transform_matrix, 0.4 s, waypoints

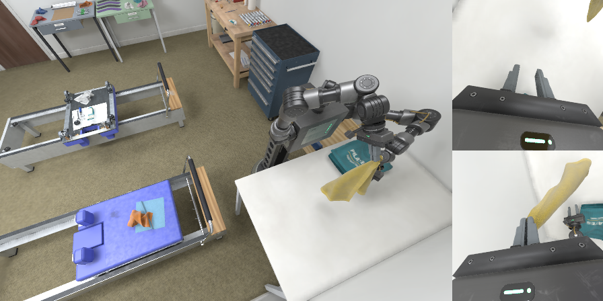R 477 -142 1432, 60 10 -79, -80 13 -59, 2. L 494 101 985, 25 -44 -86, -94 -32 -11, 33. Base. Camera 603 -818 2081, -51 20 -84, 39 92 -2
right matrix: -0.044 -0.796 0.604 0.477 -0.986 0.132 0.101 -0.142 -0.160 -0.591 -0.791 1.432; gripper: 0.002
left matrix: 0.224 -0.942 0.250 0.494 -0.842 -0.316 -0.438 0.101 0.491 -0.112 -0.864 0.985; gripper: 0.033
base: 0.000 0.000 0.000

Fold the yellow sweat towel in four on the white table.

right matrix: -0.036 -0.868 0.495 0.471 -0.994 0.083 0.073 -0.156 -0.104 -0.489 -0.866 1.387; gripper: 0.000
